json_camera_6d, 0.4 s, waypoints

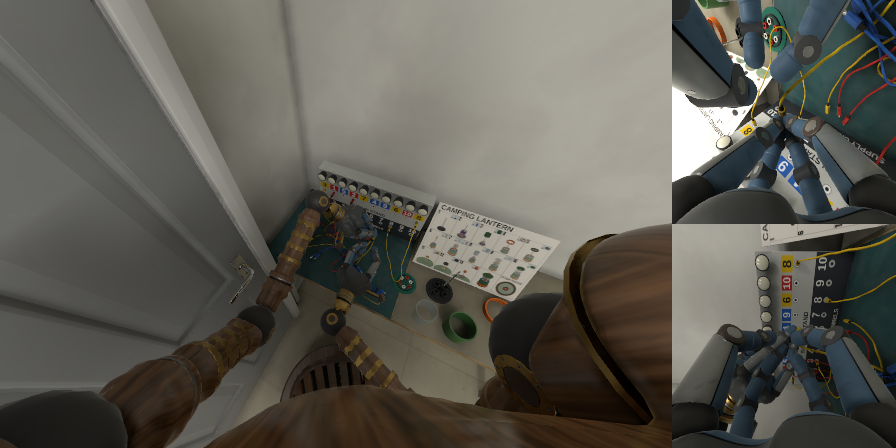R 121 103 847, 46 -73 51, -63 14 77, 36, tips 0 -28 179, 27 0 179, 0 27 179, -28 0 178. L 145 35 916, 74 39 55, -62 72 32, 0, tips 0 10 181, 8 -2 183, -3 -8 183, -10 2 184. Base. Head -10 54. Camera 946, 0 -58 -81
{"right": {"position": [0.121, 0.103, 0.847], "rotation": [0.628, 0.673, 0.392, -0.627, 0.139, 0.766], "gripper": 0.036, "thumb": [0.000, -0.028, 0.179], "index": [0.027, 0.000, 0.179], "middle": [0.000, 0.027, 0.179], "ring": [-0.028, 0.000, 0.178]}, "left": {"position": [0.145, 0.035, 0.916], "rotation": [0.275, 0.576, -0.770, -0.619, 0.719, 0.317], "gripper": 0.000, "thumb": [0.000, 0.010, 0.181], "index": [0.008, -0.002, 0.183], "middle": [-0.003, -0.008, 0.183], "ring": [-0.010, 0.002, 0.184]}, "base": [0.000, 0.000, 0.000], "head": [-0.183, 0.948]}

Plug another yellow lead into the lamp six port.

{"right": {"position": [0.110, 0.101, 0.850], "rotation": [0.627, 0.674, 0.391, -0.627, 0.139, 0.767], "gripper": 0.036, "thumb": [0.000, -0.028, 0.179], "index": [0.027, 0.000, 0.179], "middle": [0.000, 0.027, 0.179], "ring": [-0.028, 0.000, 0.178]}, "left": {"position": [0.144, 0.035, 0.912], "rotation": [0.284, 0.540, -0.792, -0.601, 0.744, 0.292], "gripper": 0.000, "thumb": [0.000, -0.029, 0.152], "index": [-0.047, 0.000, 0.137], "middle": [0.000, 0.048, 0.138], "ring": [0.047, 0.000, 0.137]}, "base": [0.000, 0.000, 0.000], "head": [-0.182, 0.947]}
